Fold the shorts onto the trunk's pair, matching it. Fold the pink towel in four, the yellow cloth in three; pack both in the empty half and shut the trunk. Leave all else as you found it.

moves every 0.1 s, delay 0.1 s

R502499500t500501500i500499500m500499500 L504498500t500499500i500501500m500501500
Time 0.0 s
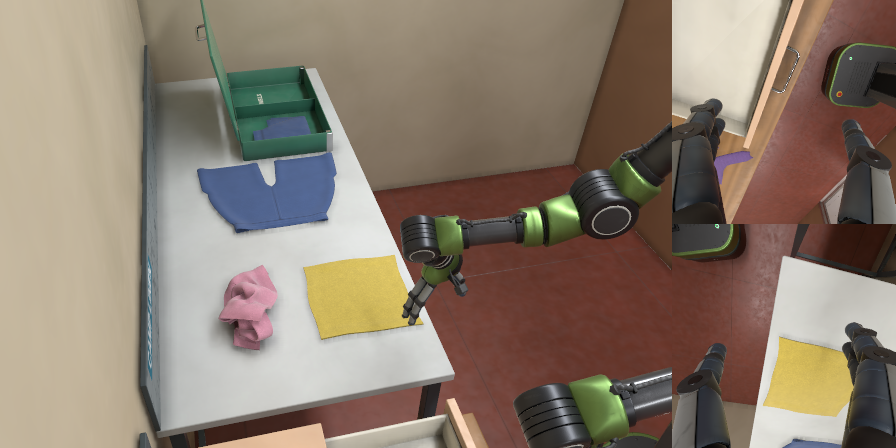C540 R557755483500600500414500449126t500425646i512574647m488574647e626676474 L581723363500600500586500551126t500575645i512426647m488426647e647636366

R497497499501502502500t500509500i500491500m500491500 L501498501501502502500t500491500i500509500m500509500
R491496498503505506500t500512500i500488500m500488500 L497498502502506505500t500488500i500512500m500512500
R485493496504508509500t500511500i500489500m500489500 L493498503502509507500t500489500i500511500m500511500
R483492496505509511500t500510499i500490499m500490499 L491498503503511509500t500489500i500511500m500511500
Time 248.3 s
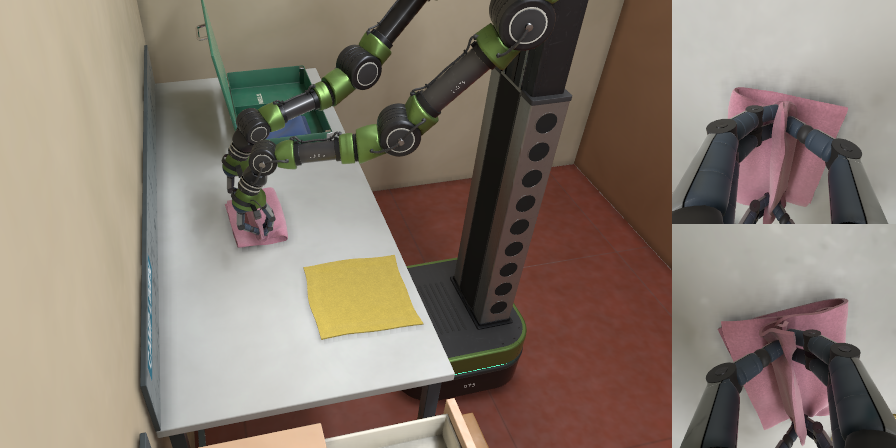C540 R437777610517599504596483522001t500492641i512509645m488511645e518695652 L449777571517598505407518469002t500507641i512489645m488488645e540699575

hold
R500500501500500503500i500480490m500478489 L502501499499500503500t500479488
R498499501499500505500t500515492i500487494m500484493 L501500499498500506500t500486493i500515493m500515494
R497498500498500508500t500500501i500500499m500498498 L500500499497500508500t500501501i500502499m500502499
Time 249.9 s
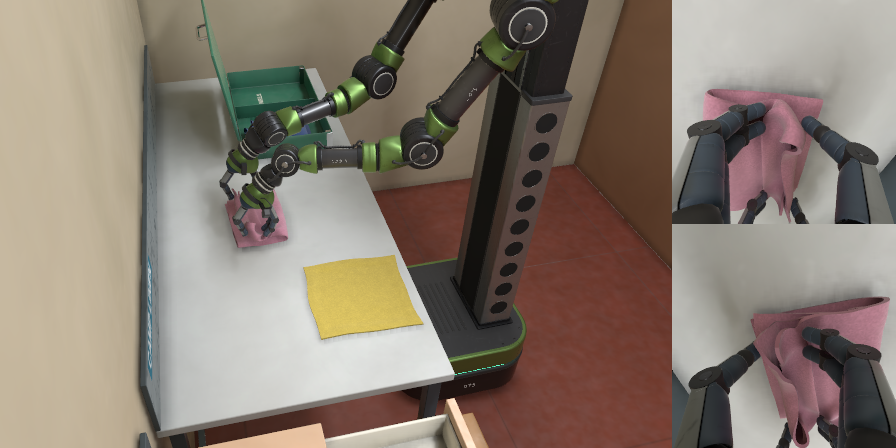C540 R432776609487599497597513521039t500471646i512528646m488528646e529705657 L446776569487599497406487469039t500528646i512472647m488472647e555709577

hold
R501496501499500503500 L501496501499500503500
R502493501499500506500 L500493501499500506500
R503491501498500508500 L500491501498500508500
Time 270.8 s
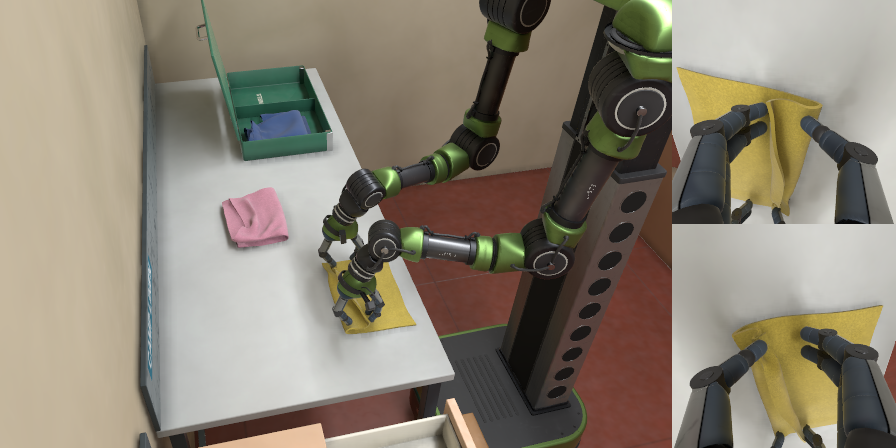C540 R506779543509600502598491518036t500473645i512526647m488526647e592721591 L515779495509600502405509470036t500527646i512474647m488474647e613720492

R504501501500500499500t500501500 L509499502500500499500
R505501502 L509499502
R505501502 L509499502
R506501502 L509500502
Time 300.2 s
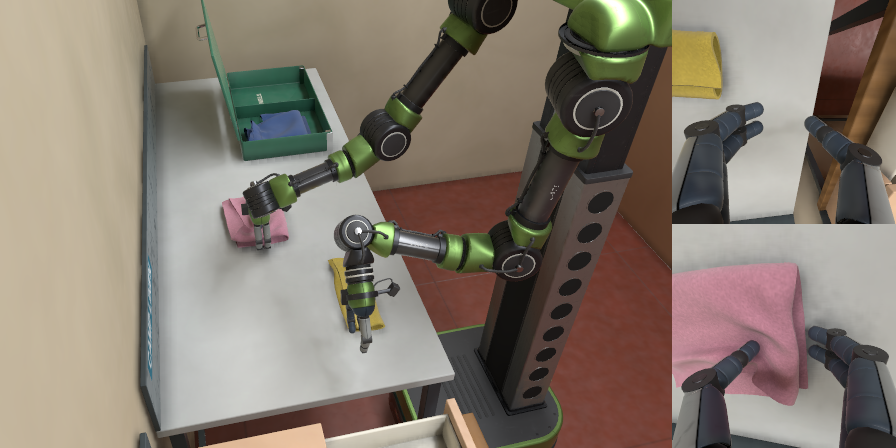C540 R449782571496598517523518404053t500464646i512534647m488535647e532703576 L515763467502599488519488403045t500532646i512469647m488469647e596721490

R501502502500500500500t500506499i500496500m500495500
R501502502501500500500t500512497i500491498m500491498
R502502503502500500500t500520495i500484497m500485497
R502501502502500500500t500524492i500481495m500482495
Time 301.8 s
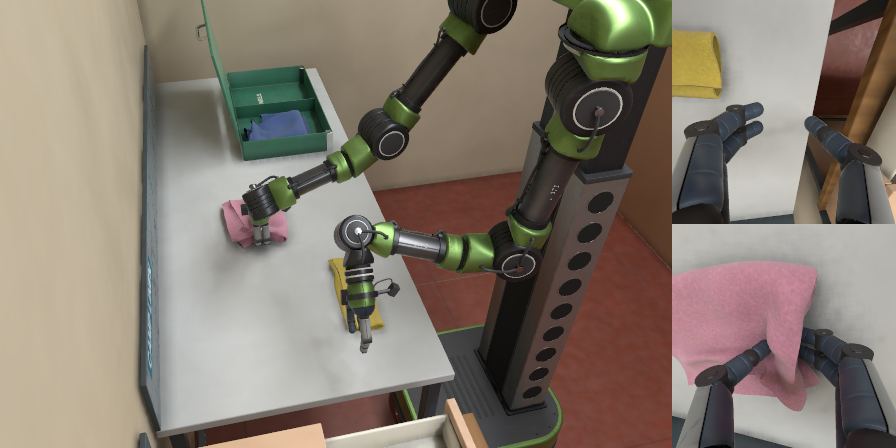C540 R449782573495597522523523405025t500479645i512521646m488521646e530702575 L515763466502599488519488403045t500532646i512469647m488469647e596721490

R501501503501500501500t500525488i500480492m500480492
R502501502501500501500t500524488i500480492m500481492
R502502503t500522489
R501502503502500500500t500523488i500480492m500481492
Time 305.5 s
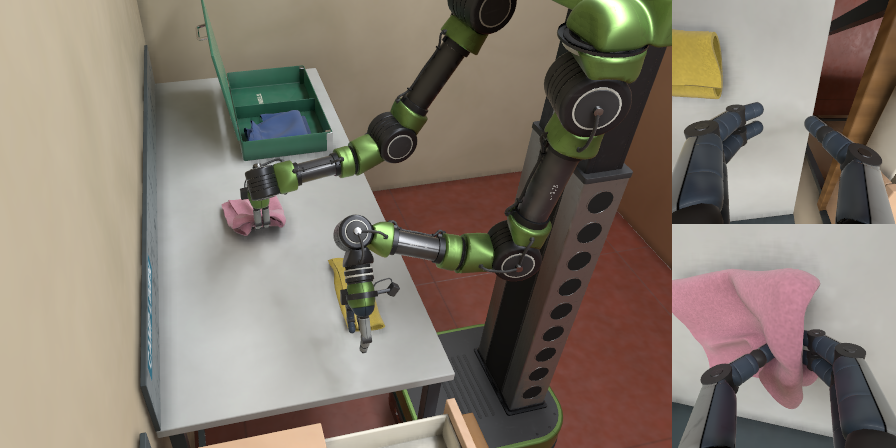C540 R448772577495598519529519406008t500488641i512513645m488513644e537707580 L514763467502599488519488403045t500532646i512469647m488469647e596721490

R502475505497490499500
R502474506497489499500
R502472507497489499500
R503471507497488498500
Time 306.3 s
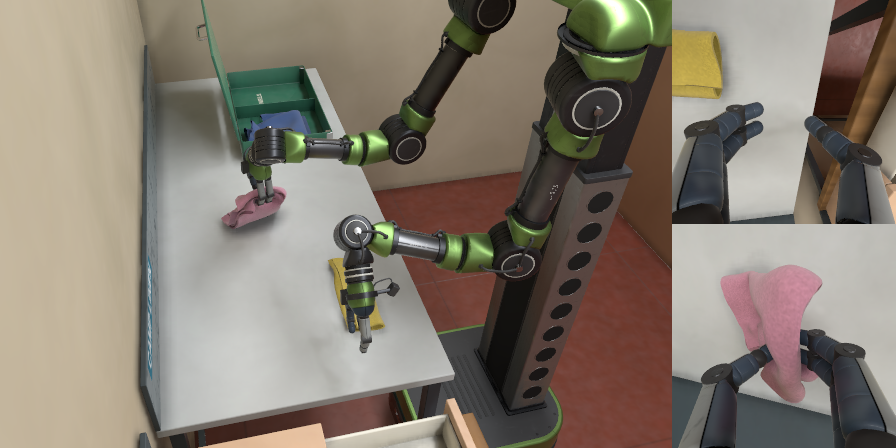C540 R450754580494599509552511415008t500489641i512514645m488513645e544712585 L514763467502599488519488403045t500532646i512469647m488469647e596721490

R507471497498481498500m500479490
R508470495498481498500
R509470492498480499500
R509470490499480499500
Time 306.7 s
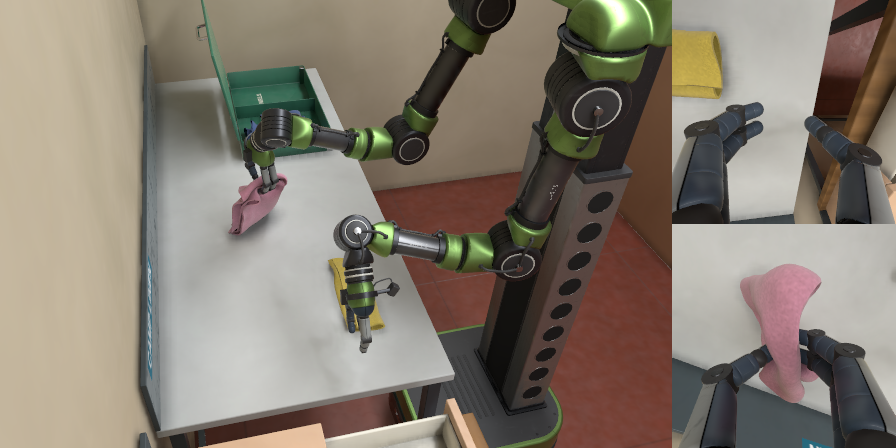C540 R451744579495600506569508428007t500489641i512514645m488513645e546713587 L514763467502599488519488403045t500532646i512469647m488469647e596721490

R510472488499480498500
R511472487499480498500
R511474485498481498500
R511475485498481498500
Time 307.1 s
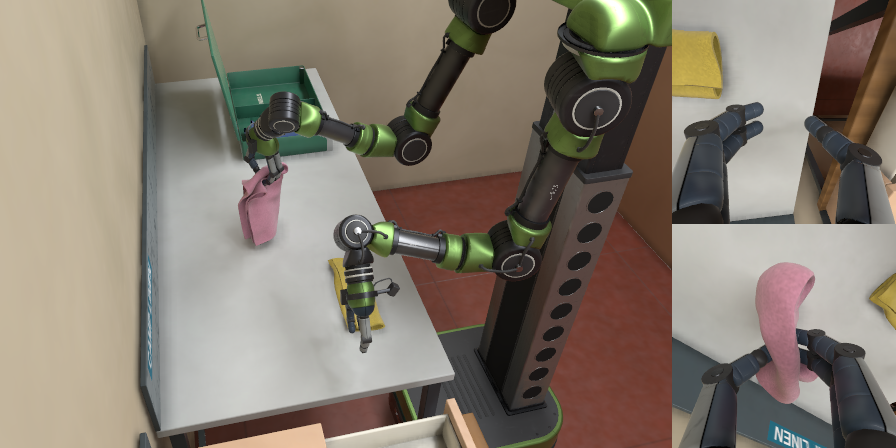C540 R454734575496600504584506446007t500489641i512514645m488513645e548714587 L514763467502599488519488403045t500532646i512469647m488469647e596721490

R512476484499481498500
R512477483499481498500
R512478480500481499500
R512479478499482499500
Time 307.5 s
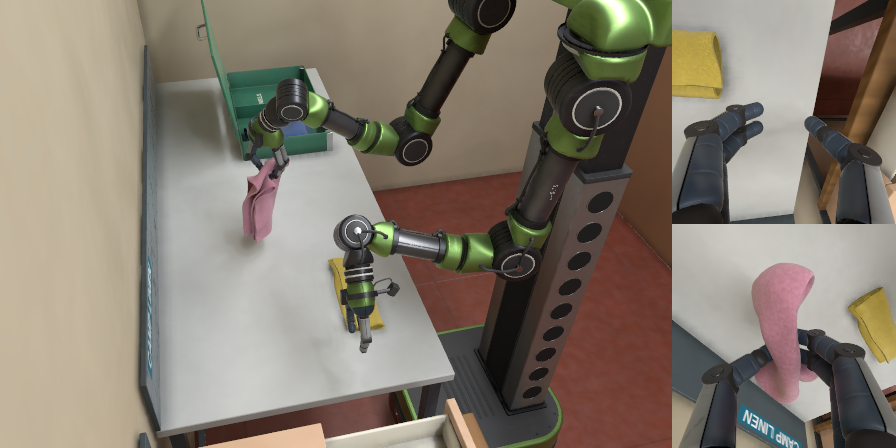C540 R458727569497600501594503465007t500489641i512514645m488513645e548714586 L514763467502599488519488403045t500532646i512469647m488469647e596721490

R513480476500482499500
R513481474500483499500
R513483473500484499500
R513484472499484499500
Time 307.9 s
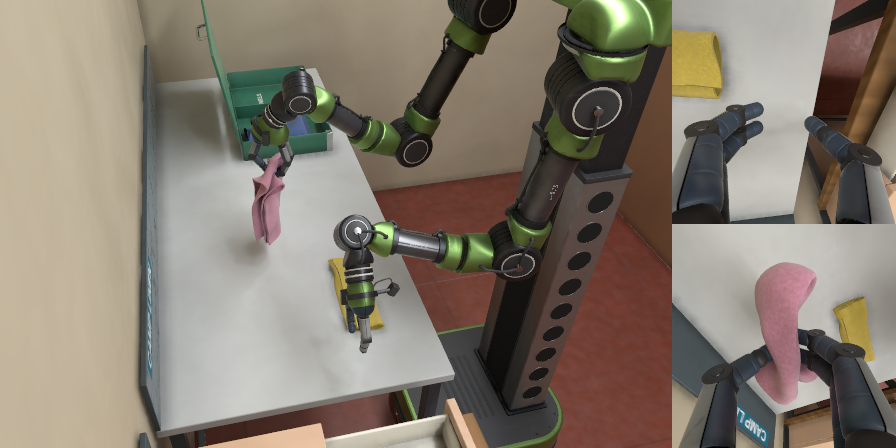C540 R462720561498600501599502485007t500489641i512514645m488513645e547713584 L514763467502599488519488403045t500532646i512469647m488469647e596721490

R513485472499485499500
R513485472499485499500
R513486472500486499500
R513487473500486499500
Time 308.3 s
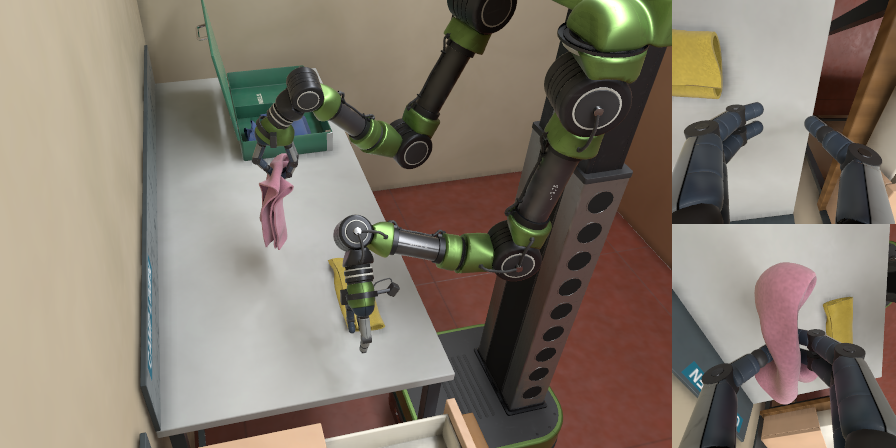C540 R465716553499600500600501500007t500489641i512514645m488513645e547712581 L514763467502599488519488403045t500532646i512469647m488469647e596721490

R512489474500487499500
R511490476500489499500
R508493484500492500500
hold
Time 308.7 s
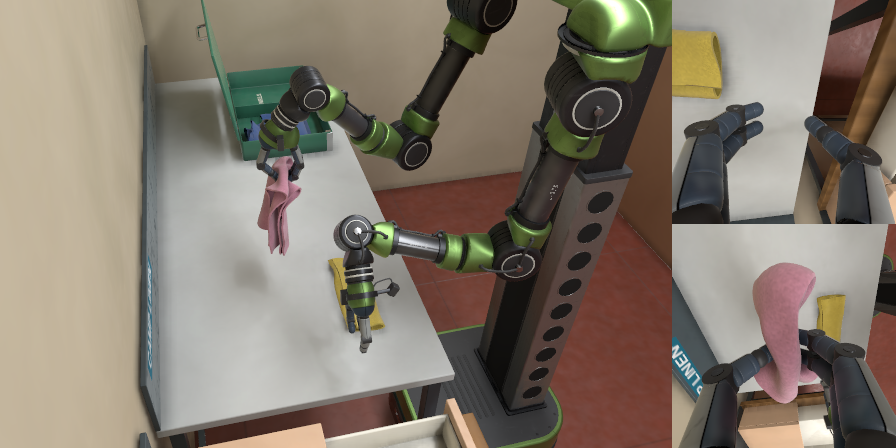C540 R469712543500600500599500516007t500489641i512514645m488513645e546711577 L514763467502599488519488403045t500532646i512469647m488469647e596721490

R502499498499498500500
hold
hold
R501499501
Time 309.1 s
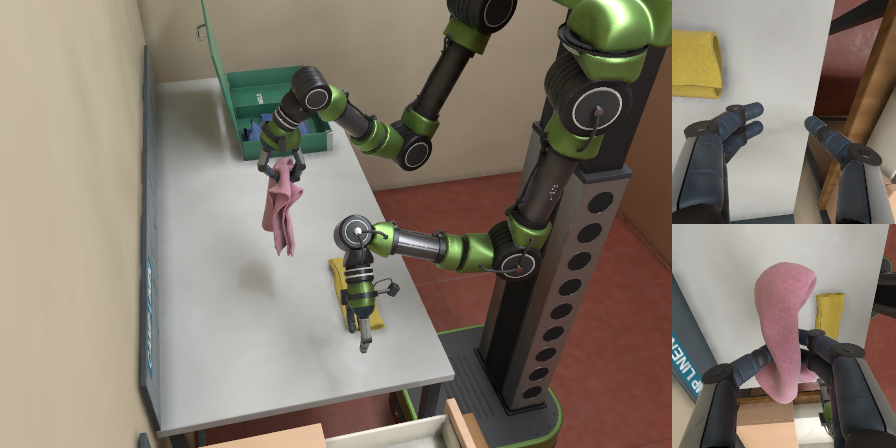C540 R470711541500600500598500518007t500489641i512514645m488513645e545711576 L514763467502599488519488403045t500532646i512469647m488469647e596721490

hold
hold
hold
hold
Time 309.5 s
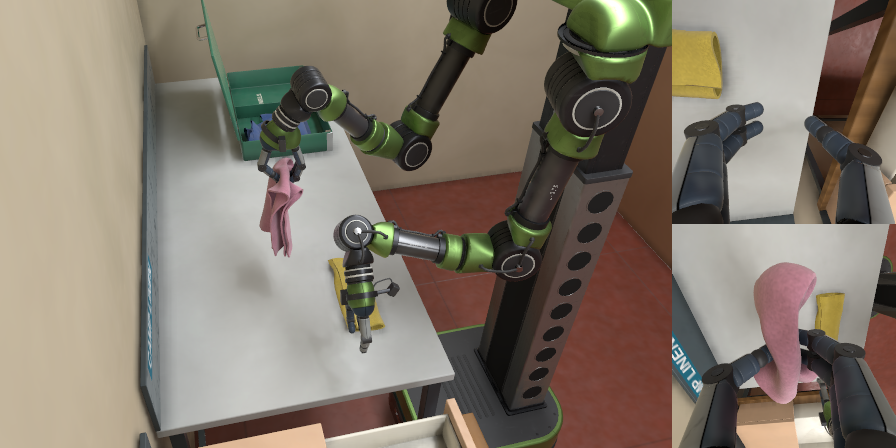C540 R470711541500600499598500518007t500489641i512514645m488513645e545711577 L514763467502599488519488403045t500532646i512469647m488469647e596721490

hold
hold
hold
hold
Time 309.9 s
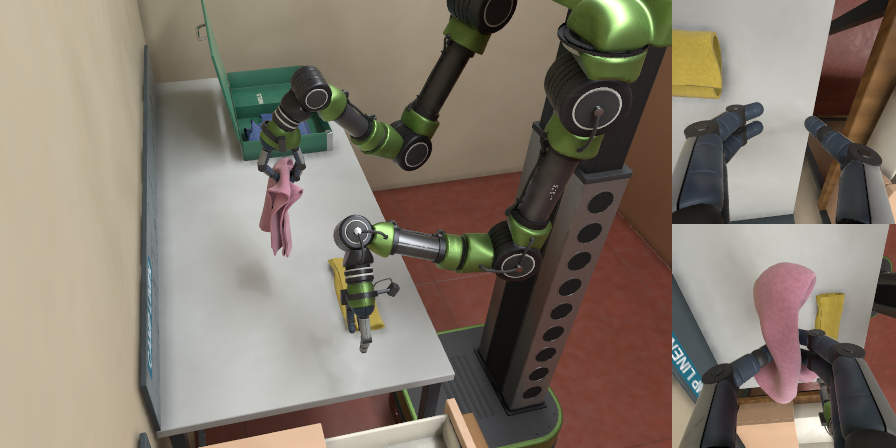C540 R470711541500600499598500518007t500489641i512514645m488513645e545711577 L514763467502599488519488403045t500532646i512469647m488469647e596721490

B500499500
B499493500
B497482500
B495469500
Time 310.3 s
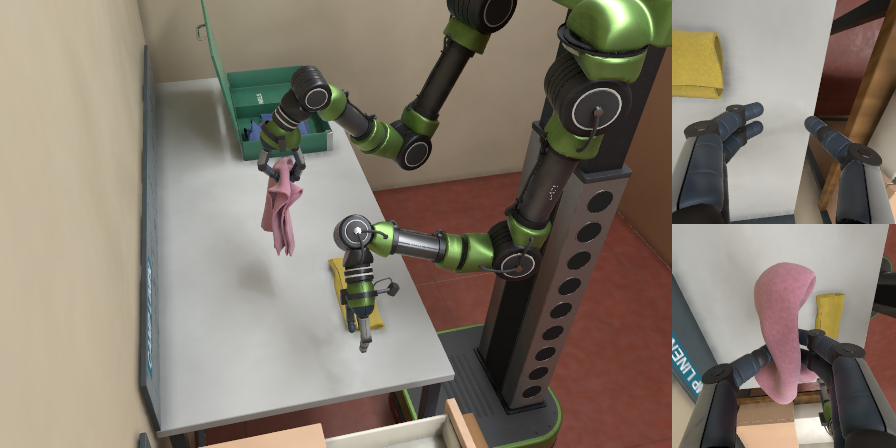C540 R470711542500600500598500518007t500489641i512514645m488513645e545711577 L514763467502599488519488403045t500532646i512469647m488469647e595721491

B493458500
B492449500
B491442500
B490436500
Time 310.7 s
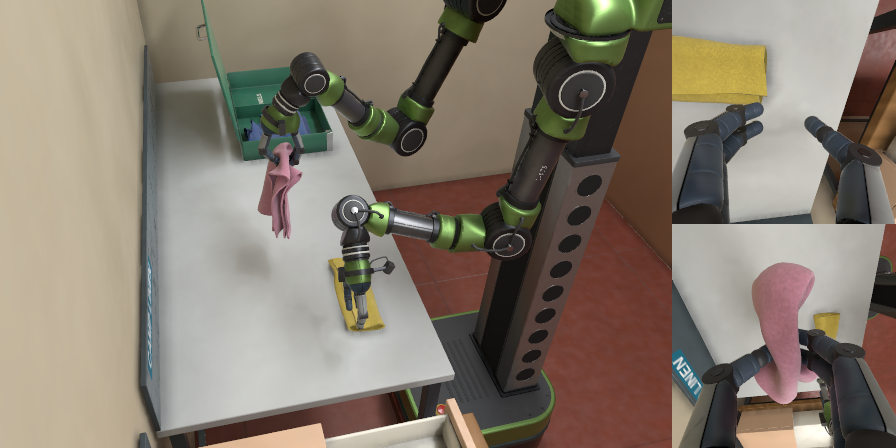C540 R469711558500600500598500518007t500489641i512514645m488513645e544711594 L513763483502599488519488403045t500532646i512469647m488469647e594721507

B489433500
B489432500
B489433500
B489436500
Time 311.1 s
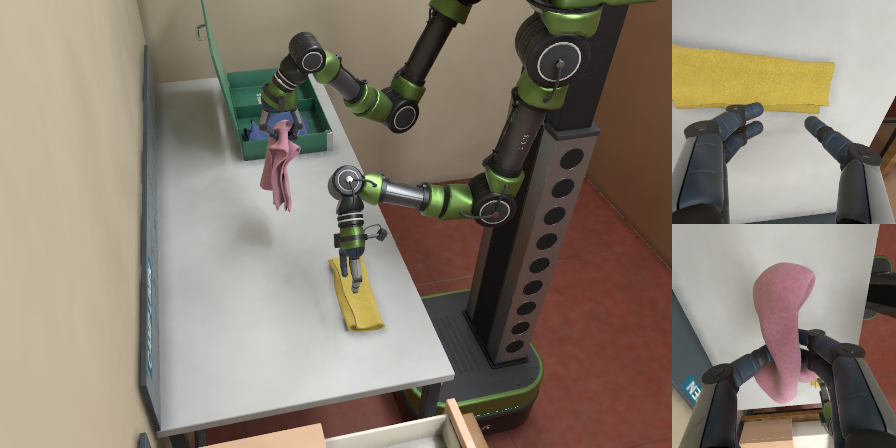C540 R466711589500600500598500518007t500489641i512514645m488513645e542711621 L511763514502599488519488403045t500532646i512469647m488469647e592721534

B490441500
B492448500
B494457500
B495468500
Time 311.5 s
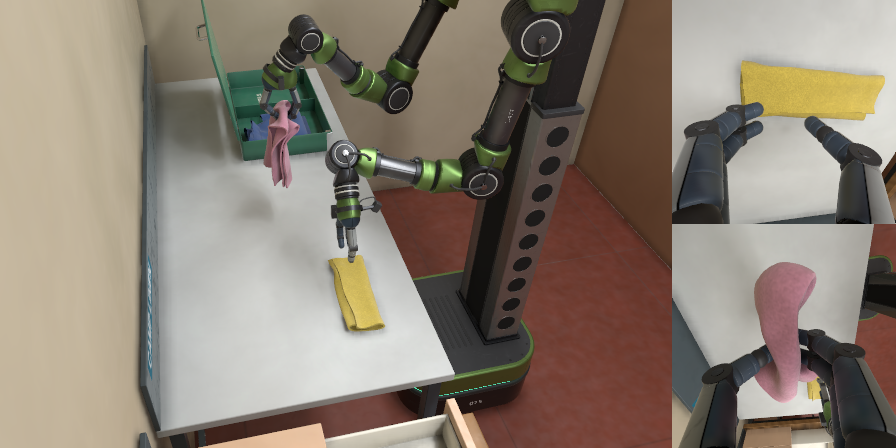C540 R464711613500600499598500518007t500489641i512514645m488513645e540711646 L509763539502599488519488403045t500532646i512469647m488469647e590721559

B496480500
B498491500
hold
hold
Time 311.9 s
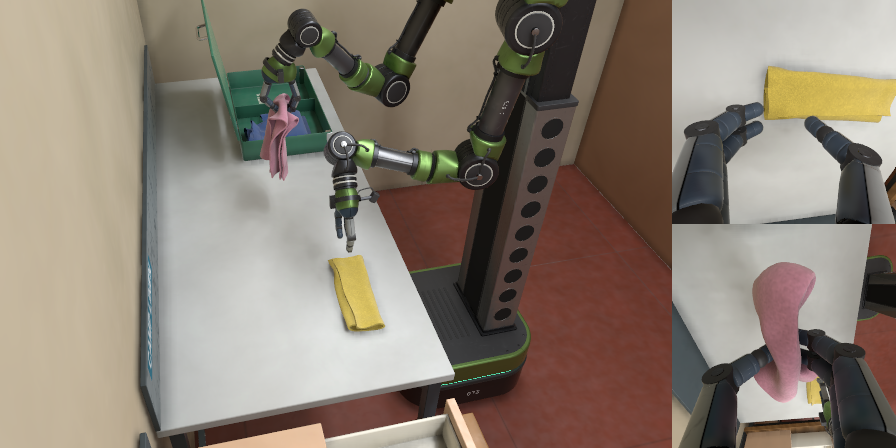C540 R464711621500600499598500518007t500489641i512514645m488513645e539711655 L508763546502599488519488403045t500532646i512469647m488469647e590721569

hold
hold
hold
hold
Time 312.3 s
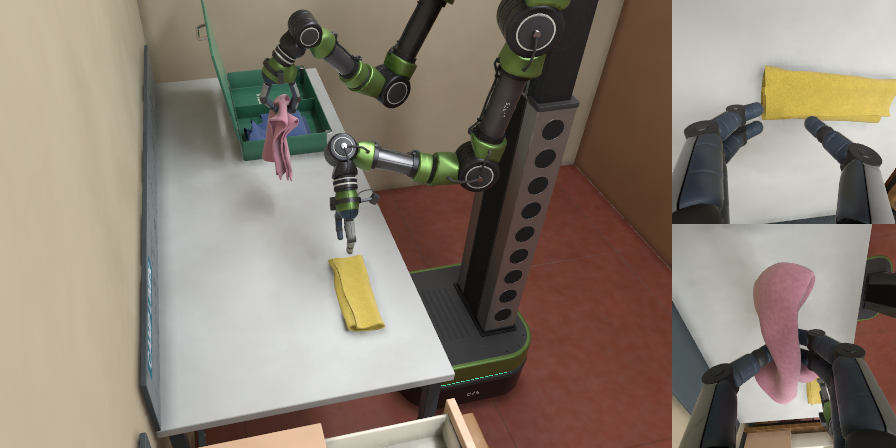C540 R464711619500600500598500518007t500489641i512514645m488513645e539711655 L509763545502599488519488403045t500532646i512469647m488469647e590721569

hold
hold
hold
hold
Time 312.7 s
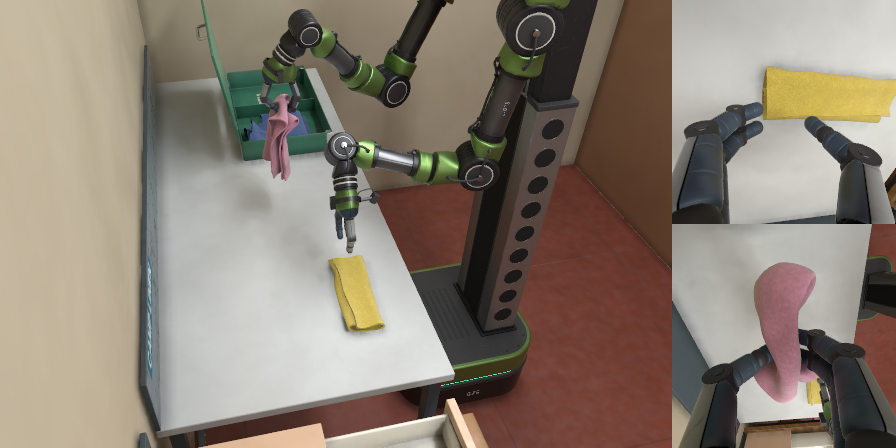C540 R464711620500600499598500518007t500489641i512514645m488513645e539711655 L509763545502599488519488403045t500532646i512469647m488469647e590721569

hold
hold
hold
hold
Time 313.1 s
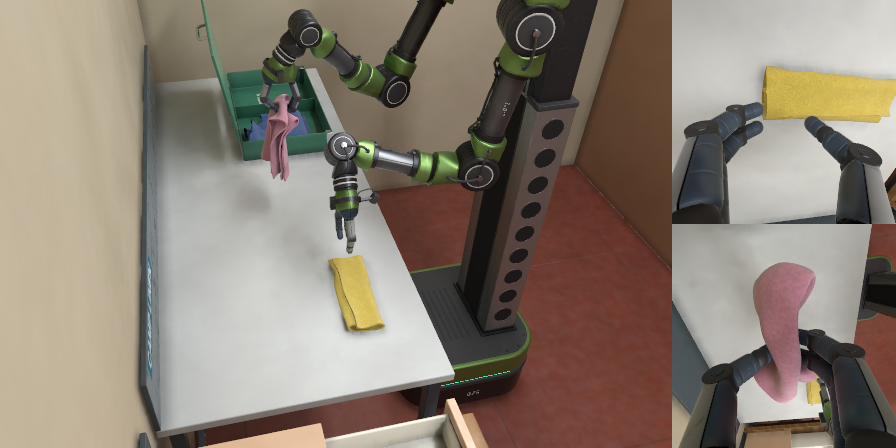C540 R464711620500600499598500518007t500489641i512514645m488513645e539711655 L509763545502599488519488403045t500532646i512469647m488469647e590721569

hold
hold
hold
hold
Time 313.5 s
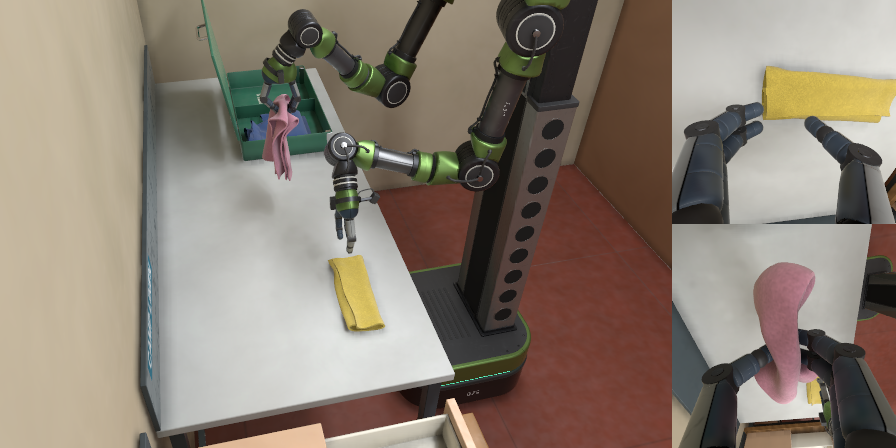C540 R464711620500600499598500518007t500489641i512514645m488513645e539711655 L509763545502599488519488403045t500532646i512469647m488469647e590721569

L500503501
L500507502t500501500i500499500m500499500
L499512502501500500500
L499515503
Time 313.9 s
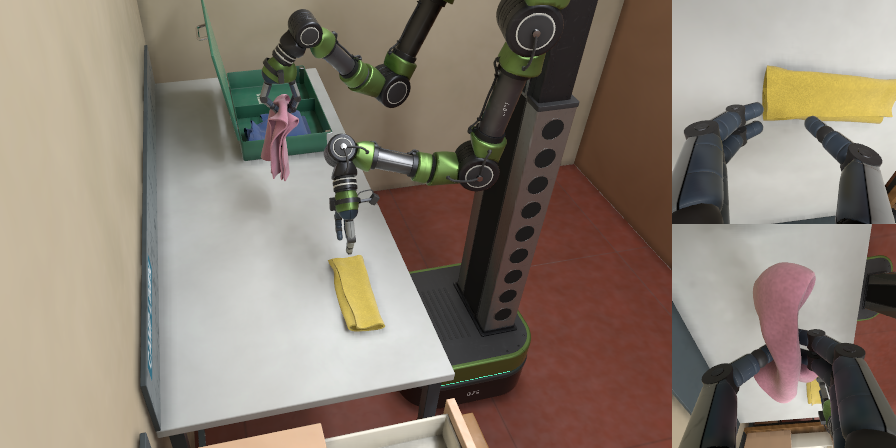C540 R464711620500600499598500518007t500489641i512514645m488513645e539711655 L508765545502599488520488403046t500532646i512469647m488469647e590721569

L498517503502500501500
L498517503502500501500i500499500m500499500
L499518502502500501500
L499518502
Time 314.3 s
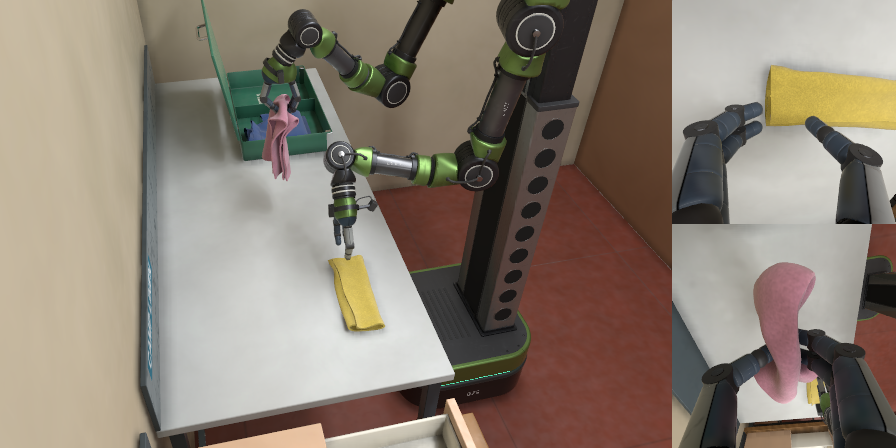C540 R464711620500600499598500518007t500489641i512514645m488513645e539711655 L507771546502600490520490402047t500533646i512468647m488468647e589720569

L500517501
L500516501
L500514501
L500512501
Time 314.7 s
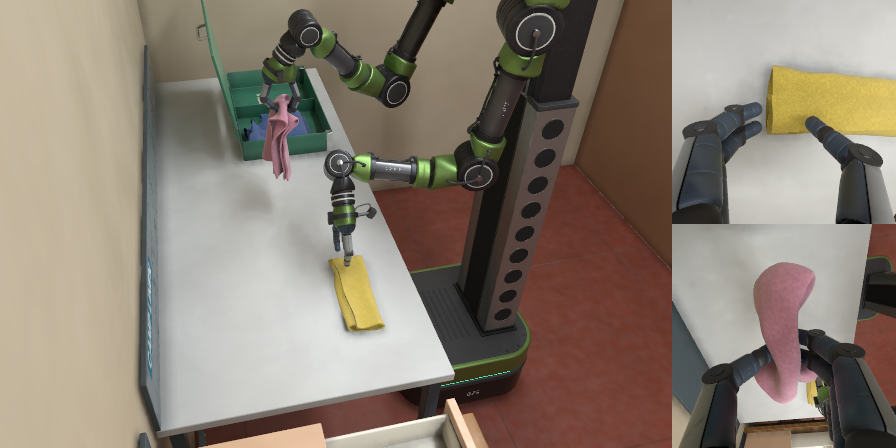C540 R464711620500600499598500518007t500489641i512514645m488513645e539711655 L507777547502600491520491402048t500533646i512468647m488468647e589720569

L500509501
L500507500
L501505500
L501502500501500500500
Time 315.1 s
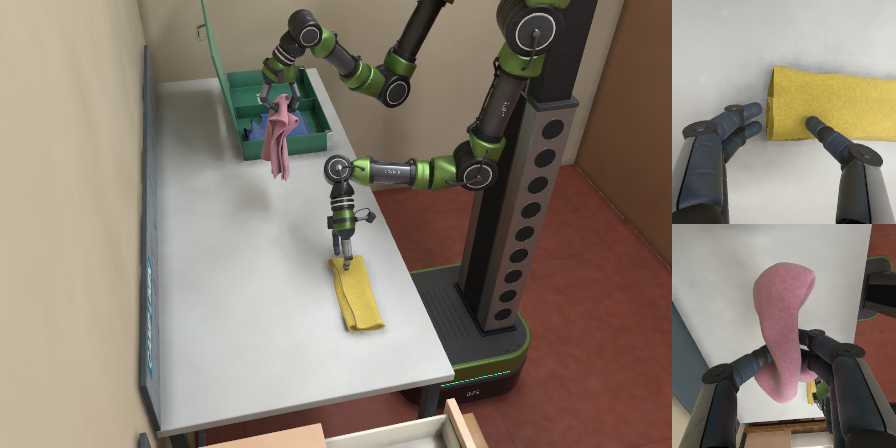C540 R464711620500600499598500518007t500489641i512514645m488513645e540711655 L507780547502600491520491402048t500533646i512468647m488468647e589720569

hold
hold
hold
L501500500
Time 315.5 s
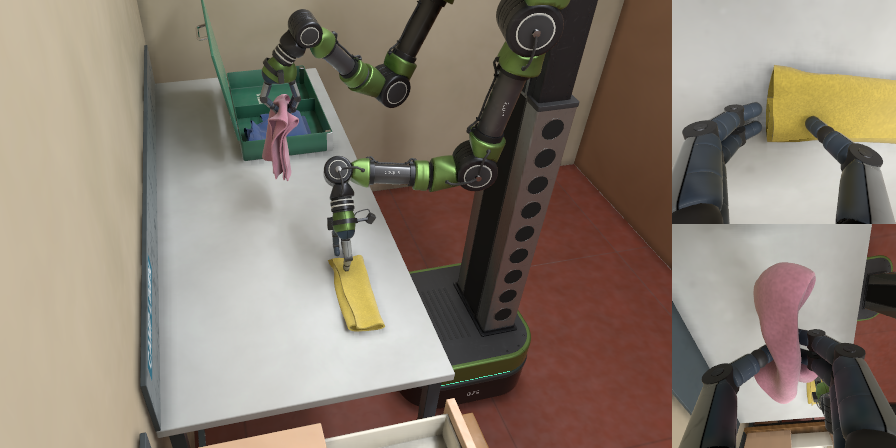C540 R464711620500600499598500518007t500489641i512514645m488513645e540711655 L507780547502600492520492402048t500533646i512468647m488468647e589720569

L501504500
L501507500
L501508500
L501506500t500501500
